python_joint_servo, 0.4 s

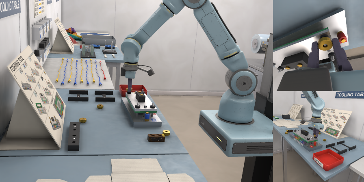R joints 13 30 -3 110 -10 47 -21, 517 -129 87, 0 0 -100, -17 -99 0, 26. Torso joints 510. Base. Camera 748 1255 480, -18 -94 -27, -98 17 7
arm.servo_j([0.234, 0.530, -0.055, 1.914, -0.168, 0.817, -0.358])
arm.gripper.move(0.026)
torso.move(0.510)
base.move(0.000, 0.000, 0.000)

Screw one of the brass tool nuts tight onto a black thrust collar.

arm.servo_j([0.053, 0.570, -0.318, 1.871, 0.031, 0.862, 0.388])
arm.gripper.move(0.000)
